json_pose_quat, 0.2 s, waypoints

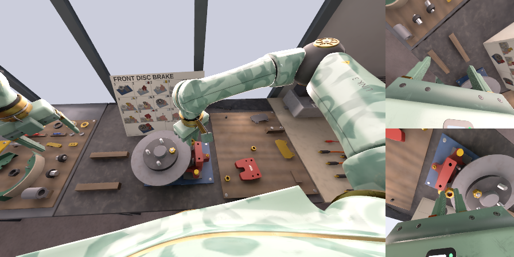R 369 -64 157, -1 0 -100, -51 86 0, 20. L 430 368 220, 0 0 -100, 53 -85 0, 89. Base. Head -12 54. Camera 124 -15 577, 57 -12 -81, -21 -98 0
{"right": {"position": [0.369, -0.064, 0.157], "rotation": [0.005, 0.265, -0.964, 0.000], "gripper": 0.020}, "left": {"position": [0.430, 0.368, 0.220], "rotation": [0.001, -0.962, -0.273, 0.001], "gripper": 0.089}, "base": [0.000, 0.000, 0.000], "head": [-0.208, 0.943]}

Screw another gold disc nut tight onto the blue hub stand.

{"right": {"position": [0.371, -0.006, 0.177], "rotation": [0.003, 0.416, -0.909, -0.003], "gripper": 0.000}, "left": {"position": [0.430, 0.367, 0.220]}}
